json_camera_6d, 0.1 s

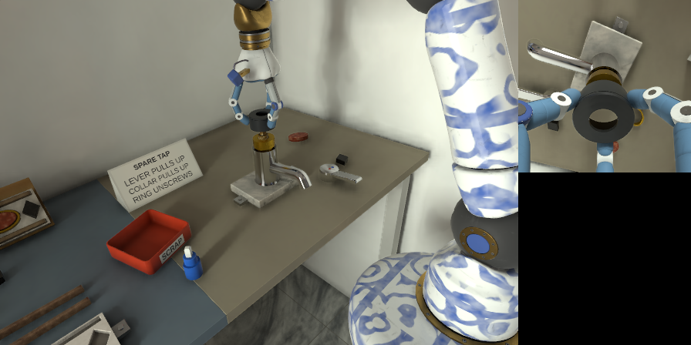R 6 -121 737, 9 84 54, -55 -41 73, 50, tips 0 -35 146, 28 17 145, -27 17 145. Base. Camera 473, -9 -84 -53
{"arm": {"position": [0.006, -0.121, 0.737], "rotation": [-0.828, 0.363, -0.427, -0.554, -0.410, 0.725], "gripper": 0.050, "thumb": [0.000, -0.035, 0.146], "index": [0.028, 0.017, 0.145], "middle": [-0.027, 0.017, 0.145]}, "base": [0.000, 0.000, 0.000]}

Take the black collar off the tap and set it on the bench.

{"arm": {"position": [0.017, -0.148, 0.735], "rotation": [-0.953, 0.231, -0.198, -0.290, -0.496, 0.818], "gripper": 0.035, "thumb": [0.000, -0.003, 0.131], "index": [-0.010, -0.005, 0.121], "middle": [0.010, -0.006, 0.121]}, "base": [0.000, 0.000, 0.000]}
